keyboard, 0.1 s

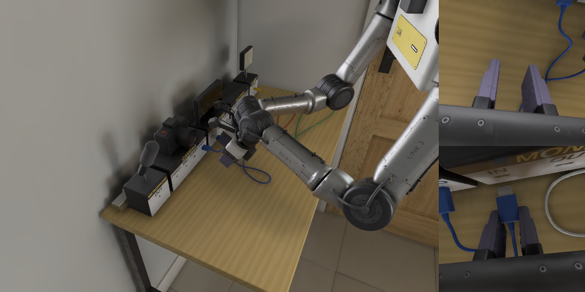R 8 670 877, -45 86 22, 45 0 89, 19. L 14 613 712, -44 86 25, 51 0 86, 30. Base. Camera 1493, -1 62 78, 100 2 0

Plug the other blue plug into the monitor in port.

R> x19 L> q1
